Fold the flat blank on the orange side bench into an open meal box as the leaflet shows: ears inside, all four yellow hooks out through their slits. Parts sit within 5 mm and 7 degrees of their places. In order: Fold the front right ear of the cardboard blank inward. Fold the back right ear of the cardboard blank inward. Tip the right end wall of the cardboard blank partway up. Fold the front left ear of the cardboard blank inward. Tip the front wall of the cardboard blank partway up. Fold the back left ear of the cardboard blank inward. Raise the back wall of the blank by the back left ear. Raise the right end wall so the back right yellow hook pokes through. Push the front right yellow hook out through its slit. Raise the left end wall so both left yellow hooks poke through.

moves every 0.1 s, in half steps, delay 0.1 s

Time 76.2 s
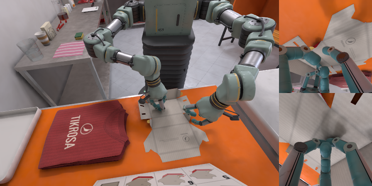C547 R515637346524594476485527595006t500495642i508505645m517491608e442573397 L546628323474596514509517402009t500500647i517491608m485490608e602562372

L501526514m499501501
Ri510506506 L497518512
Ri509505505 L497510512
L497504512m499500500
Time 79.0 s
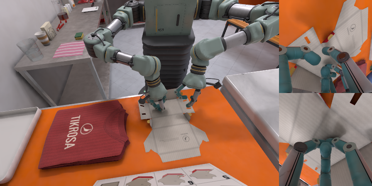C547 R515637346524594476485527595006t500495642i507504645m517491608e442573397 L544626342481589458516460410010t500500646i517491608m483490608e621552377

Ri512507506
hold
hold
L502498498508500501500
Ri511506506 L503496492516500501500
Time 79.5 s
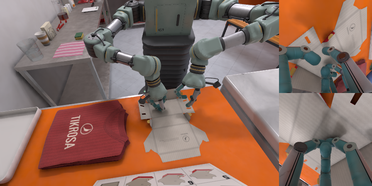C547 R515637346524594476485527595006t500495642i507504645m517491608e442573397 L544626343481588457516460410010t500500646i517491608m483490608e621552377

Ri510506506 L506494480526502502500
L507492467534504503500
L510494453540506504500
Ri509506506 L511500445542506506500
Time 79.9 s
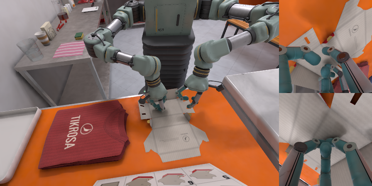C547 R515637346524594476485527595006t500495642i507504645m517491608e442573397 L545626339480594473515476404010t500500646i517491608m483490608e621553377

L512506441542504506500
L512512441540504506500
L509520447540504506500
Ri509505505 L508526457538506506500
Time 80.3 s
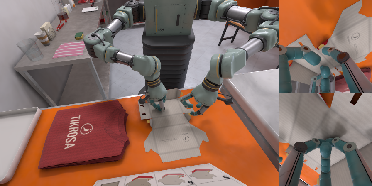C547 R515637346524594476485527595006t500495642i507504645m517491608e442573397 L547628329477597497513500401010t500500646i517491608m483490608e615557375

L505526470532506505500
L504524482524504504500
Ri508504505 L500520496
L500516504506500501500
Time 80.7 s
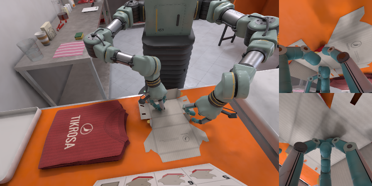C547 R515637346524594477485527595006t500495642i507504645m517491608e442573397 L547631326474596513510516402010t500500646i517491608m483490608e607562373

Ri507504505 L499512510
Ri507503505 L499508510
Ri506503505 L499504510
L497502510
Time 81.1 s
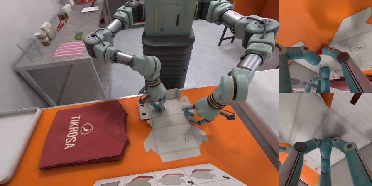C547 R515637346524594476485527595006t500495642i507504645m517491608e442573398 L547634327474596514510517402010t500500646i517491608m483490608e606564373

L497500510
L497498510498500500500
Ri507504505 L497496508496500500500
Ri508505505 L499496508t500499500
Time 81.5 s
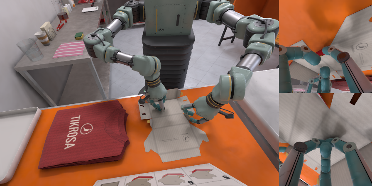C547 R515637346524594477485527595006t500494642i507504645m517491608e442573398 L546634328474596513510516402010t500501647i517491608m483490608e607564373

hold
Lt500497499
Ri509505506
L500500504500500500500t500496498
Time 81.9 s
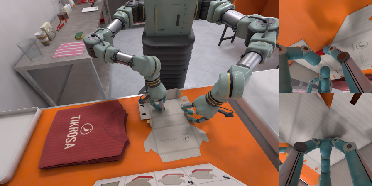C547 R515637346524594477485527595006t500495642i507504645m517491608e442573398 L546633329474596512510515402011t500502648i517491608m483490608e608563373

hold
Lt500495497
Ri510506506
L500500500506500503500t500495497
Ri511506506 L503500494514498503500t500495497
